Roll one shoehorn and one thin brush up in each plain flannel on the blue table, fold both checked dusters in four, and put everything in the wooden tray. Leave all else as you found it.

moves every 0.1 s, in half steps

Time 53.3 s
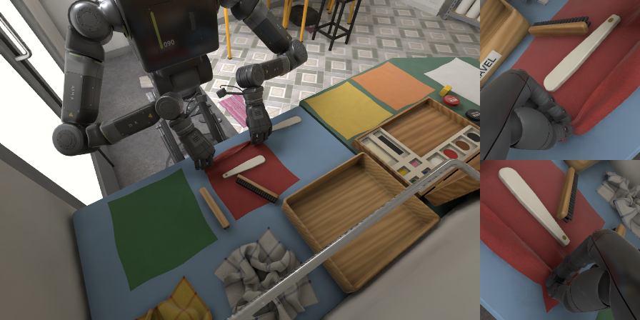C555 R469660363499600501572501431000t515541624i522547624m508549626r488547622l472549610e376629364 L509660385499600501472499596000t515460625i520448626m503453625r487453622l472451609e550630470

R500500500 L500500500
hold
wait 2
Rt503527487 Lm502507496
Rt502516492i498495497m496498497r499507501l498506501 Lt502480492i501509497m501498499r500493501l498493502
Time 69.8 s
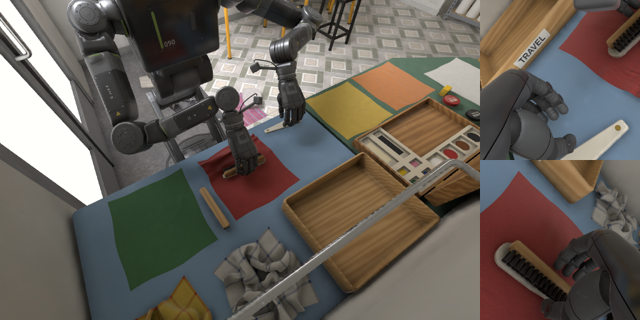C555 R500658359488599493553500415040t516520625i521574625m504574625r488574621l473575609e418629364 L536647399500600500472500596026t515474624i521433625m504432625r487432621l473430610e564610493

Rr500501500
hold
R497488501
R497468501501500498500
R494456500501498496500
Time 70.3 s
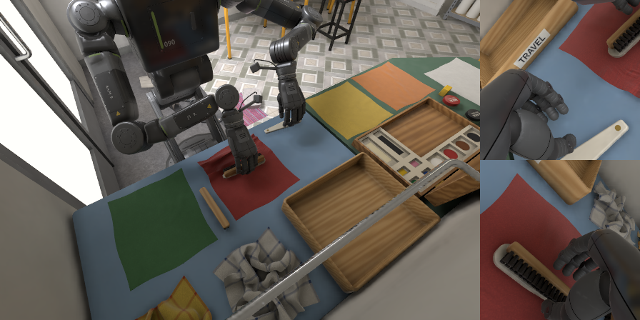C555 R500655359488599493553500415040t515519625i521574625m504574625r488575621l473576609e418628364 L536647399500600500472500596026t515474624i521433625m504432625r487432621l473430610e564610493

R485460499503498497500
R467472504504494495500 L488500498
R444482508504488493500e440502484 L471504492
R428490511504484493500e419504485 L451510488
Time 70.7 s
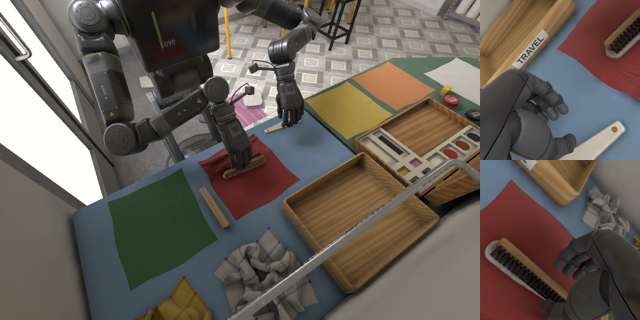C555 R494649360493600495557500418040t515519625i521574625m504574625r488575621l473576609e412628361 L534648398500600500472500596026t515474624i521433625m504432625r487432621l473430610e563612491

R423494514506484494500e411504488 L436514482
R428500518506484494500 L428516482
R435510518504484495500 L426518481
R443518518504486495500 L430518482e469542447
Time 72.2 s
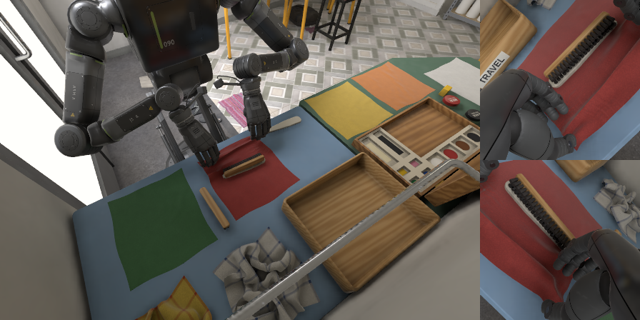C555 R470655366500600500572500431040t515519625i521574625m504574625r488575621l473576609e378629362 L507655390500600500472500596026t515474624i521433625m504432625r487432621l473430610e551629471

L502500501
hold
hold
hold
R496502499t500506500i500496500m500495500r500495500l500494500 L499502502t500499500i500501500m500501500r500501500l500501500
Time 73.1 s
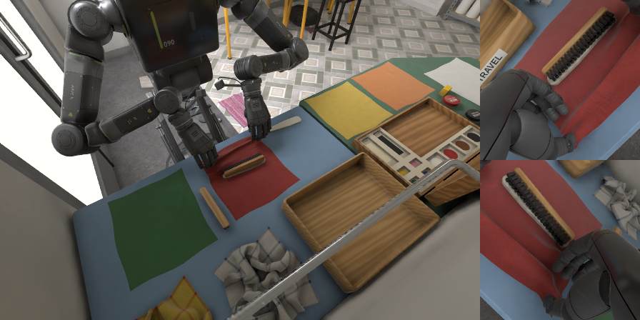C555 R469656365500600500572500431030t515525625i521570625m504569625r488570621l473571609e376628363 L508656391500600501472499596025t515473624i521434625m504433625r487433621l472431610e551629472

R495512496t500504499i500499500 L503514503
R497512497t500501500i500499500 L502512501
R498512499i500499500 L500512500
R500512500t500499500 L498512499
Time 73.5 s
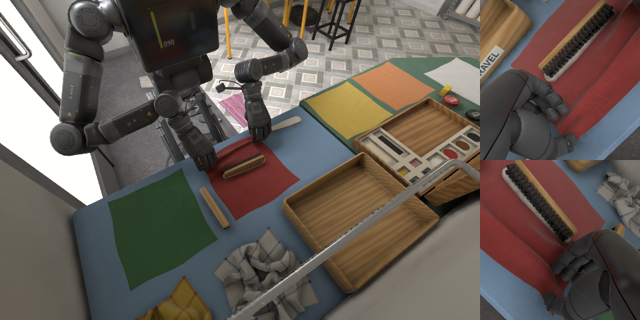C555 R468659364499600501572501431024t515528624i521568625m504567625r488567621l472569609e375629363 L508659391500600501472499596025t515473624i521434625m504433625r487433621l472431610e551630474

R500512500 L500510500
R500510500 L500506500
R499508502 L499506502
L499504502502500501500
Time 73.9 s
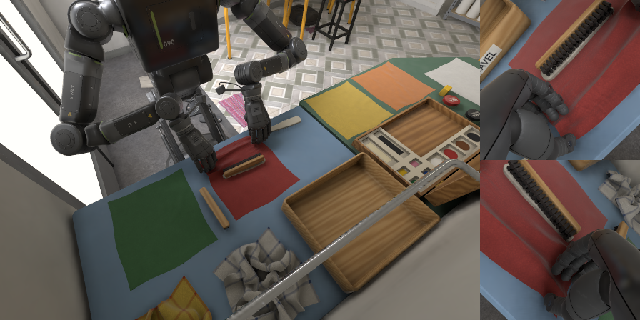C555 R468661364499600500572501431024t515527624i521566625m504566625r488567621l472569609e374629364 L508661391500600500472500596025t515473624i521434625m504433625r487433621l472431610e550630474

hold
hold
Rt500502500i500498500m500498500r500498500l500497500 Lt500497500i500503500m500503500r500502500l500503500
R500504500t500504500i500496500m500495500r500495500l500495500 L500504500t500495500i500505500m500505500r500504500l500506500
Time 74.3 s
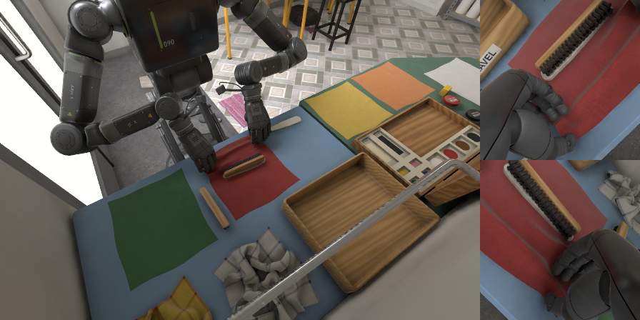C555 R468661364499600500572501431023t515528624i521566625m504565625r488566621l472568609e374629364 L508661391500600501472499596022t515472624i521435625m504435625r487434621l472433610e550630474

Lt500495500r500504500
Rt500504500i500496500m500496500r500495500l500495500 Lt500495500i500505500m500505500r500504500l500506500
Rt500504500i500496500m500496500r500495500l500495500 Lt500495500i500505500m500505500r500504500l500506500
Rt500504500i500496500m500496500r500495500 Lt500495500i500505500m500505500r500504500l500506500
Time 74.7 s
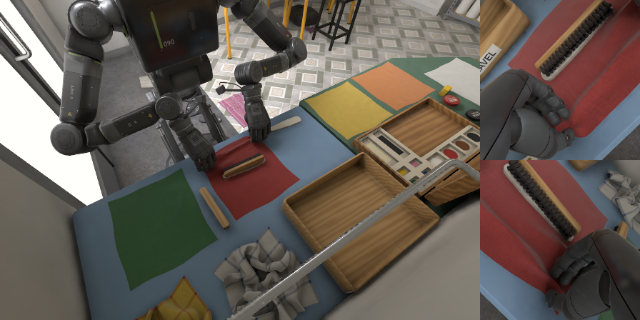C555 R468661364499600500572501431013t515532624i521561625m504560625r488560622l472561609e374629364 L508661391500600501472499596010t515466625i521441625m504441625r487439621l472440610e550630474

Rt500504500i500496500m500496500r500495500l500495500 Lt500495500i500505500m500505500r500505500l500506500
Rt500504500i500496500m500496500r500495500l500495500 Lt500495500i500505500m500505500r500505500l500506500
Rt500504500i500496500m500496500r500495500l500495500 Lt500495500i500505500m500505500r500505500l500506500
Rt501504500i500496500m500496500r500495500l500495500 Lt500495500i500506500m500505500r500505500l501506499
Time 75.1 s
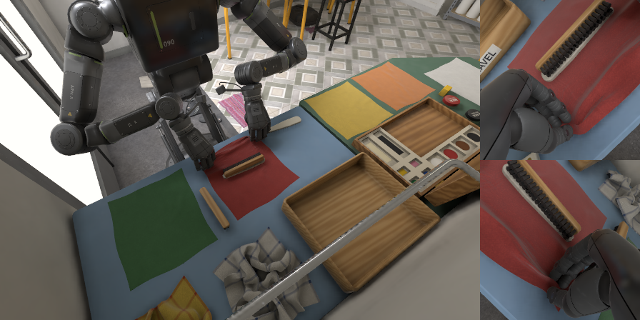C555 R468661364499600500572501431004t514537624i521556625m504555625r488554622l472556609e374629364 L508661391499600501472499596000t515461625i521446626m504447625r487445621l472448610e550630474

Rt501505500i500496500m500496500r500495500l500495500 Lt500494500i500506500m500505500r500505500
Ri500496500m500495500r500495500l501495500 Lt500493500i500506499m500505500r500505500
Rt500505500i500495500m500495500r500495500l501495500 Li500506498m500506499r500505500l500501500
Rt500506500i500495499m500495500 Lt500492497m500502498r500504500
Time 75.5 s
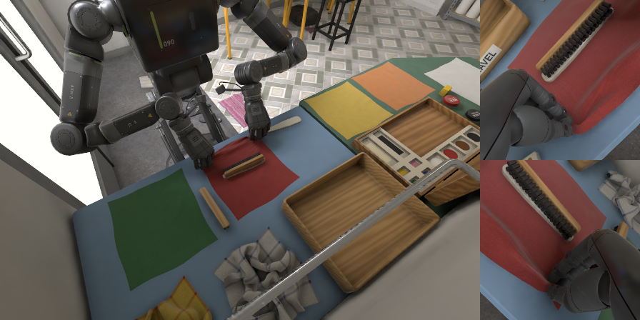C555 R468661364499600500572501431000t515539625i521553626m504550625r488549622l472550609e374629364 L508661391500600501472499596000t515460626i521450625m503449626r487450622l473451609e550630474

Rt500507500i500494499m500496500 Lt501486495i500508497m501505498
Rt501507498i499496499m500498499 Lt501484495i499509497m501506498
Rt501513496i499493498m500496498 Lm501506498
Rt502515494i499491497m501495497
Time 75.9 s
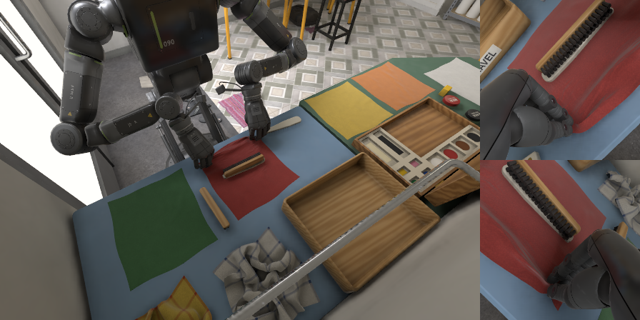C555 R468661364499600500572501431000t514539626i521551626m504550626r488547622l473548609e375629364 L508661391500600501472499596000t515459626i521452625m504450626r487453622l473451609e550630474

Lt501484495m501506497
R501506498 L502506501
Rm500495498 L503506499
hold
R501506498
R501506496 L501506498
L501506496
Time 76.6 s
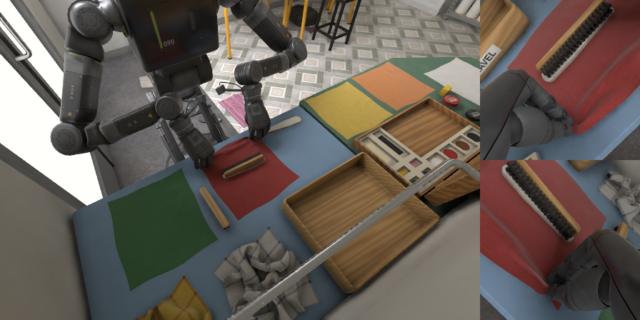C555 R468661364499600500572501431000t515538626i522550626m504549626r488547622l473548609e375629364 L508661390500600501472499596000t515459626i521452625m504450626r487453622l473451609e550630474

R501504496
L503506497
R503504497
R503504497 L503506497m500506498
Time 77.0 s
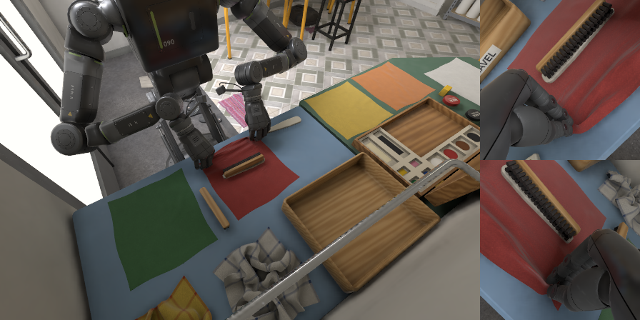C555 R468661364499600500572501431000t515538626i522550626m504548626r488547622l473548609e375629364 L508661390500600501472499596000t515459626i521452625m504450626r487453622l473451609e550630473

hold
R501504496
L503506499
hold
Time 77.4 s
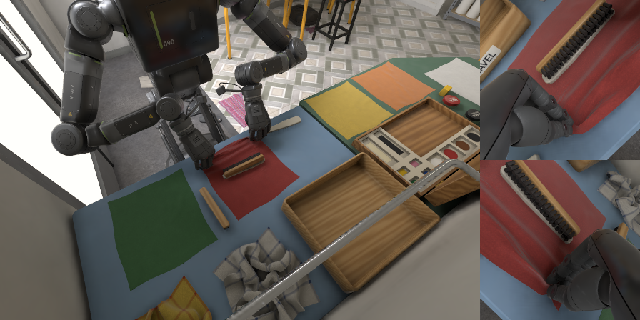C555 R469661363499600501572501431000t515538626i522550626m504548626r488547622l473548609e375629364 L508661390500600501472499596000t515460626i521452625m504451626r487453622l473451609e550630473

hold
R501498498t502522492i498490496m501495497 L503500499t502477492i499510496m501506497
R501492498502500501500t503527490i498487495m501493497 L503492499502500501500t503472489i498512495m501508496
R501484498504500501500t503527489m501493496 L503484499503500503500t503472489i498512495
R501476496506500502500 L503478497503500503500
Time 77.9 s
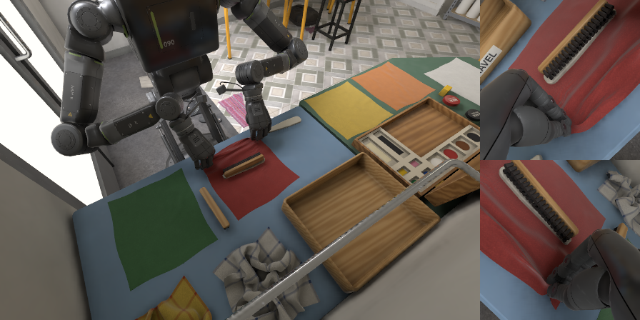C555 R469660363499600502572502431000t515539626i522550626m504549626r488547622l473548609e376629363 L509660390499600502472497596000t513459626i517451625m504451626r487453622l473451609e551630472

R502474494507500504500 L504476495505500504500t505472489i502514494
R504476493507500504500 L505476491509500505500
R505480491509500505500 L506478489509500505500
R506482489509500505500 L506482489509500505500i496512495
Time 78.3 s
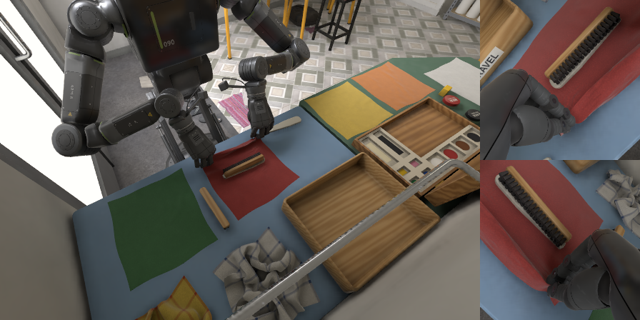C555 R469655362495600507572508431000t515539625i522550625m505549626r488547622l473548609e379627360 L510655388495600507472492596000t514452624i524454624m504452626r487453622l473451609e552628468

R504486489509500505500 L508486490509500505500i495510495
R503488491 L504488493507500504500
R501494496504500501500 L501492496
Re502494494 Li498513495
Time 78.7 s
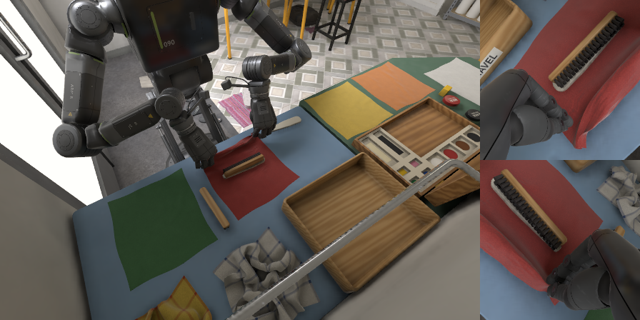C555 R470653360493599512572513432000t515539625i522550625m505549626r488547622l473548609e381625359 L511653387492599512472486595000t512451624i521452625m503451627r487453622l473451609e552627465

hold
hold
hold
Lt504506501i502497501m501500498r500496500l500496500
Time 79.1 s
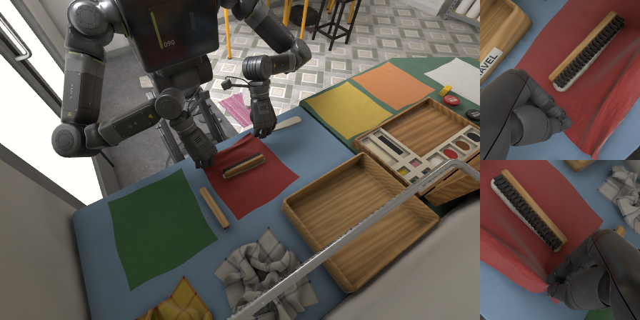C555 R470653360493599512572513432000t515539625i522550625m505549626r488547622l473548609e381625358 L511653387492599512472487595000t511451623i519452625m503450627r487453622l473451609e552627465

hold
R499500502
Lt504502501i501500500
Lt502503500i501500500m500501499
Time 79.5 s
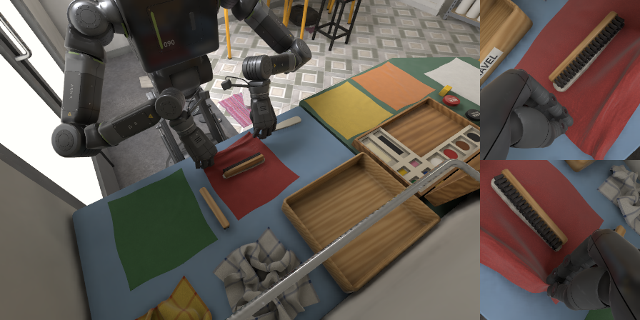C555 R470653360493599512572513432000t515539625i522550625m505549626r488547622l473548609e381625358 L511653387492599512472487595000t512452623i522451625m503448626r487449622l472447609e552627465

R499498502 Li501499500
Lt501504500m500501500
Lt501502500
hold
L497500503t501504501i501496502m499498500r500498500l500498501
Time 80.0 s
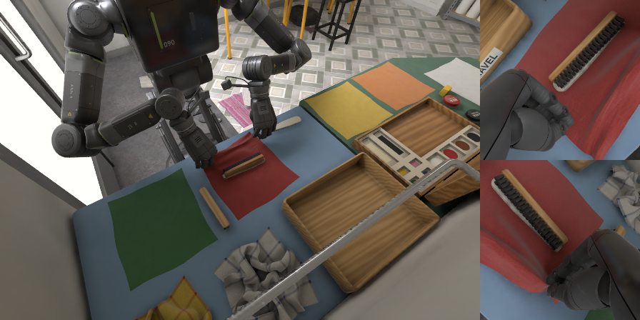C555 R470653360493599512572513432000t515539625i522550625m505549626r488547622l473548609e381625358 L511653387492599512472487595000t512453622i522452625m503449626r487449622l472447609e552627465

L494500504499500497500t500515502i502487503m499490501r500491501l499490501e502496501
L492500506498500495500t500526502i502476503m499480501r500483501l499481501
L491500508496500494500t500527501i502477501m499481501r500479500l500484500
L491502508495500496500i500485499m501486499r501485499l501487499
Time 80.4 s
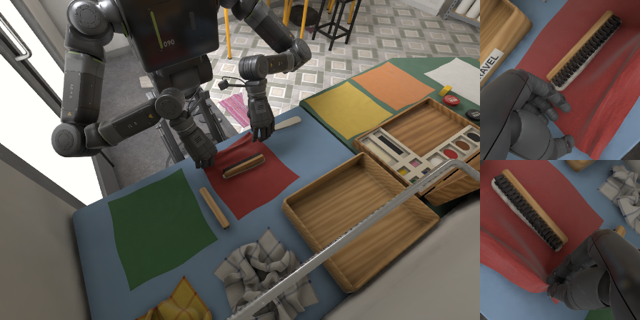C555 R470653360493599512572513432000t515539625i522550625m505549626r488547622l473548609e381625358 L509653388495599510472489595033t512477624i525429628m502430627r487430622l472430610e552627465

L491502508497500497500t501508500i498493499m501492499l501492499
L491502508497500497500t501502500i498498499m501496499
L491502508497500497500r500499500
L491504508496500499500t501499500i499500499m501500499
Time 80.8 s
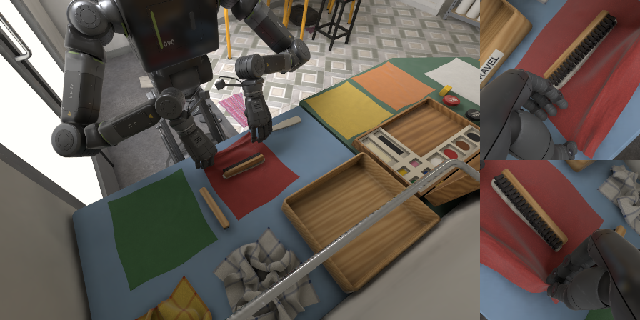C555 R470653360493599512572513432000t515539625i522550625m505549626r488547622l473548609e381625358 L508654389498600507472492596042t513482624i523425626m503425626r488426621l472424609e551628466

L492504506496500499500
L494504506496500499500
L493504508496500499500t501499501i499501500m500501500
L493506508496500499500m500501500
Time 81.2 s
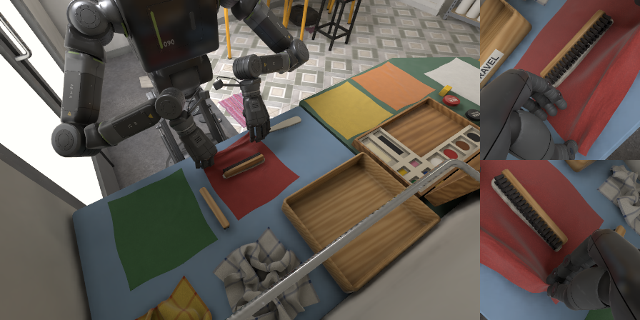C555 R470653360493599512572513432000t515539625i522550625m505549626r488547622l473548609e381625358 L506655390498600505472495596040t514481624i521426626m504426625r488426621l472423609e551629468

L494508506496500499500
L494508506496500499500
L494508506496500499500
L494508506496500499500
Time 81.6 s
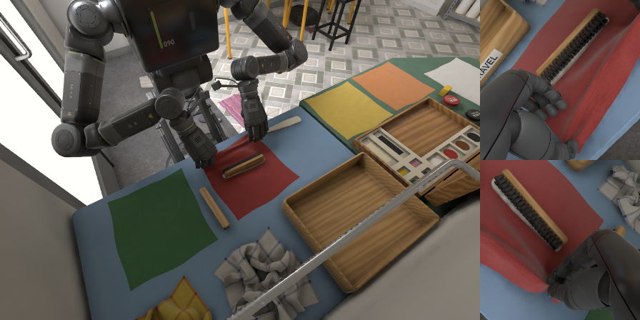C555 R470653360493599512572513432000t515539625i522550625m505549626r488547622l473548609e381625358 L505657391499600502472498596039t514480625i521426626m504426625r488426621l472423609e550630470

hold
hold
hold
L500504500
L500510500
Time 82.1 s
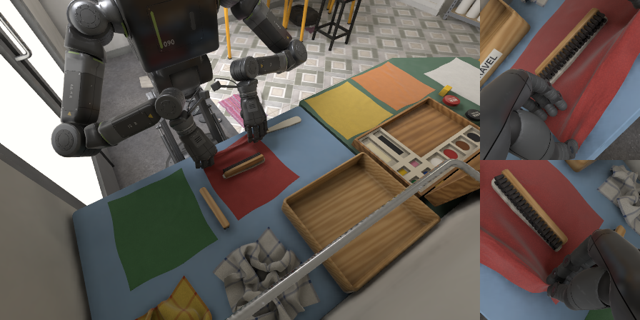C555 R470653360493599512572513432000t515539625i522550625m505549626r488547622l473548609e381625358 L505658391500600501472499596039t514480625i521426626m504426625r488426621l472423609e550630471

L500512500
L500512500
L499512502
L499510502
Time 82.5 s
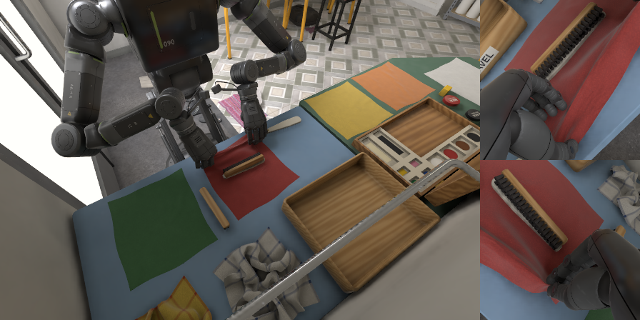C555 R470653360493599512572513432000t515539625i522550625m505549626r488547622l473548609e381625358 L505661391500600501472499596039t515480625i521426626m504426625r488426621l472423609e549631472

L500506500
hold
Li500499500
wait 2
Lt501494500i500505500m500505500r500505500l500505500
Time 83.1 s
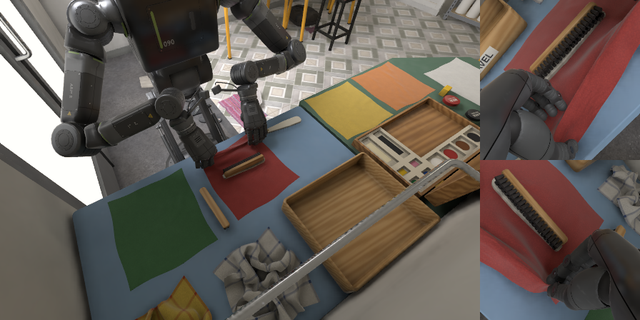C555 R470653360493599512572513432000t515539625i522550625m505549626r488547622l473548609e381625358 L505661391500600500472500596039t514480625i521427625m504427625r488426621l472423609e549631472

L500502500
hold
L500502500t500495500i500505500m500505500r500505500l500505500
L500502500t500495500i500505500m500505500l500505500
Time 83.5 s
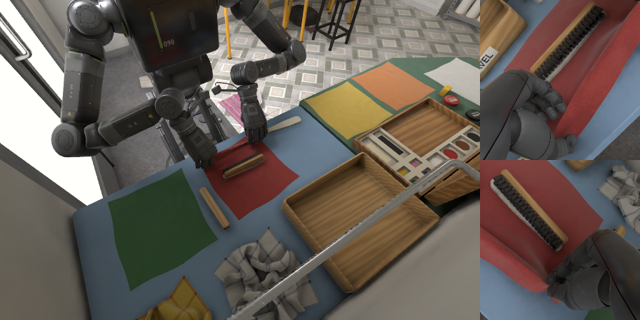C555 R470653360493599512572513432000t515539625i522550625m505549626r488547622l473548609e381625358 L505661391500600500472499596026t515473625i521432625m504433625r488432621l472430609e549631472

L500502500i500505500m500505500r500505500l500505500
L501502498t500495500i500505500m500505500r500505500l500505500
Lt500495500i500505500m500505500r500505500l500505500
Lt500495500i500505500m500505500r500505500l500505500
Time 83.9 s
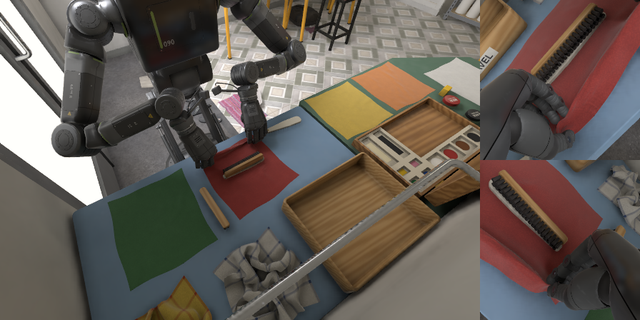C555 R470653360493599512572513432000t515539625i522550625m505549626r488547622l473548609e381625358 L505661390500600501472499596014t515468625i521438626m504439625r488438621l472436609e549631472

L502502501t500495500i500505500m500505500r500505500l500506500
Lt500495500i500506500m500505500r500505500l500506500
L501502498t500495500i500506500m500505500r500505500l500506500
Lt500495500i500506500m500505500r500505500l500506500
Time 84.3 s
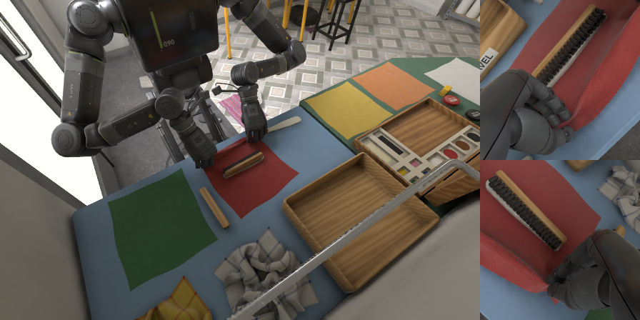C555 R470653360493599512572513432000t515539625i522550625m505549626r488547622l473548609e381625358 L505661390500600501472499596003t515462625i521444626m504445625r488444622l472443609e549631472

Lt500494500i500507500m500505500r500505500l501506500
L502502501t500493500i500507499m500505500r500505500l501506500
Lt500493499i500508498m500506500r500505500l501505500
L500504500i500505499m500504500r500505500
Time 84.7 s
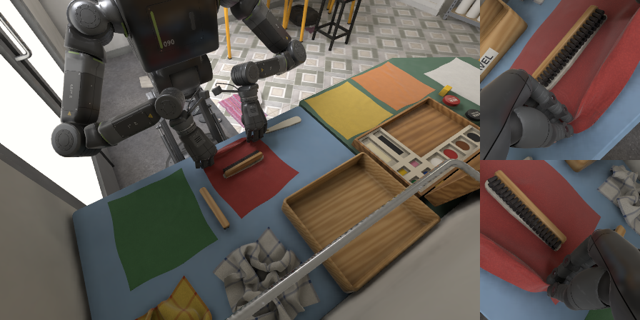C555 R470653360493599512572513432000t515539625i522550625m505549626r488547622l473548609e381625358 L505661389500600501472499596000t515461626i522447627m504450626r488450622l473450610e549631471

L500504500t500491497i499507498m500502499
Lt500486496i499510497m501503498
Lt501484495i499510497
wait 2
L502498501
